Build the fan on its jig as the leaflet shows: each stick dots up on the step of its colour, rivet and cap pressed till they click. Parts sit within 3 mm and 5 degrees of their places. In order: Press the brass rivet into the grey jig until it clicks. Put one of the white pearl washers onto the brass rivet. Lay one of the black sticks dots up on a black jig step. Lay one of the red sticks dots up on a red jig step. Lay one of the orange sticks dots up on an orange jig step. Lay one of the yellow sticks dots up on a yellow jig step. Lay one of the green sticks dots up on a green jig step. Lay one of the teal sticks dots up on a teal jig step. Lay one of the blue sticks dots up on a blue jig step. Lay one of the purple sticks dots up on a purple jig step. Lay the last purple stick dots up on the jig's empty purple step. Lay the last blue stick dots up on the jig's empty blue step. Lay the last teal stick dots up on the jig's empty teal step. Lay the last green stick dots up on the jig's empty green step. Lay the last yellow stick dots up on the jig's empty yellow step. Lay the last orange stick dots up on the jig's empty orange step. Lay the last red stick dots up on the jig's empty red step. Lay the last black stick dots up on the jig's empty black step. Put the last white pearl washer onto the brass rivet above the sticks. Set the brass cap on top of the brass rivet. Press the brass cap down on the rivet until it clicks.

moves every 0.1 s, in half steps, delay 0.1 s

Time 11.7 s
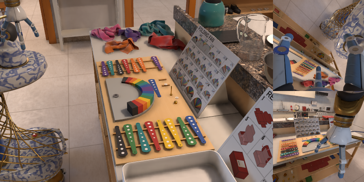C532 R372617552500600500460500592142t500418647i571541647m429541647e305551599

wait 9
R501500504500502500500
R508498516500510500500t500506500i495497500m505497500
R519496534500520500500t500512500i490494500m510494500
R531494555500532500500t500511500i490494500m510494500
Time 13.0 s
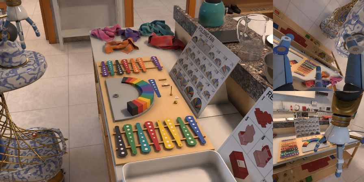C532 R373617554500600500465501594140t500422647i568539647m432539647e305551599

R540492573500542500500t500509499i491495499m509495499
R543492580500546500500t500506500i491495500m509495500
R543492582502548499500t500505500i490495500m510495500
R543492582502548499500t500506500i490494500m510494500
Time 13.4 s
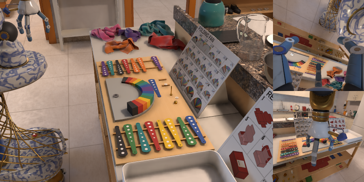C532 R382615570500600499496501600113t500434647i555532647m445532647e306550603

R545492581502548499500t500507500i490494500m510494500
R545492581502548499500t500508500i490494500m510494500
R545492581502548499500t500508500i490494499m510494499
R545492581502546499500t500508500i490494495m510494495
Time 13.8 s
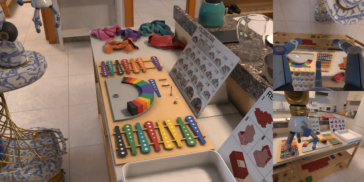C532 R391613588500600498532501595088t500443647i543525647m457525647e311549606

R545490581504546499500t500508500i490494490m510494490
R542492578504546499500t500508500i489494487m511494487
R540492573502544499500t500511496i490495491m510494491
R531494555502532499500t500512491i490495495m510495495
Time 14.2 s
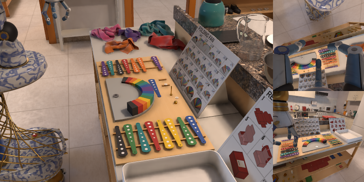C532 R400612606500600499563501578060t500453647i529517635m471517635e318547609

R519496534502520499500t500512489i491495499m509495499
R507498514t500512490i495497499m505497499
Rt500510494i496497500m505497500
Rt500507497i496497500m504498500
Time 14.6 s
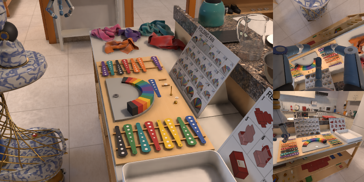C532 R404611612500600500573500569035t500469634i520512633m480512633e323547610

Rt500505499i497498500m503498500
Rt500505500
Rt500505500
Rt500503499i497498498m503498498
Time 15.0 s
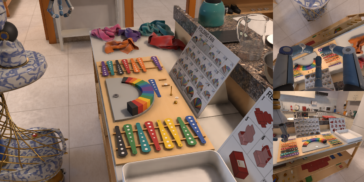C532 R404611612500600500572500569026t500477633i517510633m483510633e322547610

Rt500502500i499500500m501500500 B502496499
Rt500502499i497498498m503498498 B505488496
Rt500506497i493496496m507496496 B509479494
Rt500501500i499500500m499500500 B512471491
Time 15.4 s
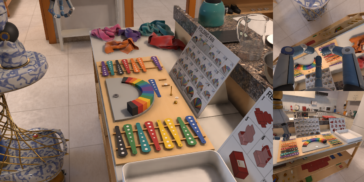C532 R407611609500600500573500568020t500480632i515508631m486508631e324547608

R502500499i503502502m497502502 B515464489
Rt500498502m495503503 B518457487
B520451485
B522446483
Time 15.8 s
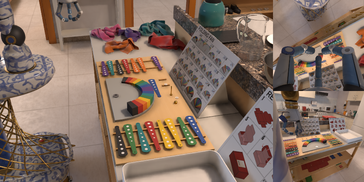C532 R420611593500600500575500566021t500481632i516509632m484509632e336547596

B524442482
B526439481
B526437481
B526436481
